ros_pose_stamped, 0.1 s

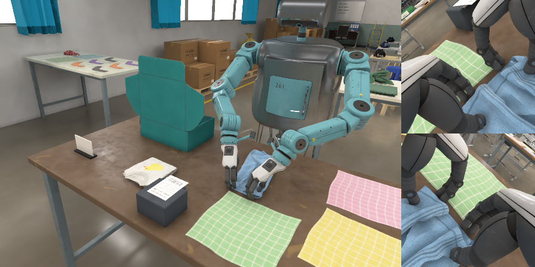R 645 -5 819, -3 18 -98, 95 30 3, 34, tips 15 23 125, 21 71 125, 4 72 125. L 651 82 818, -3 -18 -98, -96 29 -3, 33, tips 15 -23 124, 21 -71 126, 4 -71 125. Base. Camera 1418 345 1395, -76 -50 -42, -56 83 3
right_pose: {position: {x: 0.6454, y: -0.0046, z: 0.8191}, orientation: {x: -0.589, y: -0.803, z: -0.065, w: 0.066}}
right_gripper: {position: 0.0336}
right_thumb: {thumb_x: 0.0151, thumb_y: 0.0227, thumb_z: 0.1246}
right_index: {index_x: 0.0212, index_y: 0.0711, index_z: 0.1254}
right_middle: {middle_x: 0.0044, middle_y: 0.0716, middle_z: 0.1253}
left_pose: {position: {x: 0.6512, y: 0.0824, z: 0.8177}, orientation: {x: 0.594, y: -0.799, z: 0.066, w: 0.065}}
left_gripper: {position: 0.0335}
left_thumb: {thumb_x: 0.0148, thumb_y: -0.0227, thumb_z: 0.1240}
left_index: {index_x: 0.0209, index_y: -0.0711, index_z: 0.1256}
left_middle: {middle_x: 0.0038, middle_y: -0.0712, middle_z: 0.1254}
base: {forward: 0.0000, left: 0.0000, turn_left: 0.000}

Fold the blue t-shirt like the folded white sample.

right_pose: {position: {x: 0.6458, y: -0.0047, z: 0.8141}, orientation: {x: -0.586, y: -0.805, z: -0.051, w: 0.078}}
right_gripper: {position: 0.0348}
right_thumb: {thumb_x: 0.0144, thumb_y: 0.0216, thumb_z: 0.1250}
right_index: {index_x: 0.0212, index_y: 0.0712, index_z: 0.1254}
right_middle: {middle_x: 0.0044, middle_y: 0.0717, middle_z: 0.1252}
left_pose: {position: {x: 0.6510, y: 0.0816, z: 0.8137}, orientation: {x: 0.595, y: -0.799, z: 0.058, w: 0.070}}
left_gripper: {position: 0.0338}
left_thumb: {thumb_x: 0.0149, thumb_y: -0.0224, thumb_z: 0.1243}
left_index: {index_x: 0.0209, index_y: -0.0711, index_z: 0.1255}
left_middle: {middle_x: 0.0039, middle_y: -0.0713, middle_z: 0.1254}
base: {forward: 0.0000, left: -0.0002, turn_left: 0.000}
